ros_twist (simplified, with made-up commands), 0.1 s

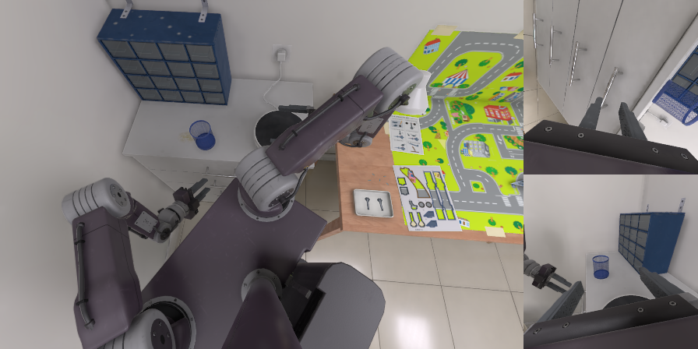R 179 -433 332, 92 30 -25, 35 -91 22, 110. L 333 -150 110, 14 -84 -53, 42 -43 80, 34. Camera -27 -50 937, 22 -31 -92, -81 -58 0

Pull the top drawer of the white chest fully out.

right_twist: {linear: {x: 0.000, y: 0.000, z: 0.000}, angular: {x: 0.00, y: 0.00, z: 0.00}}
right_gripper: {position: 0.110}
left_twist: {linear: {x: -0.010, y: -0.164, z: -0.150}, angular: {x: 0.18, y: -0.35, z: -0.12}}
left_gripper: {position: 0.034}
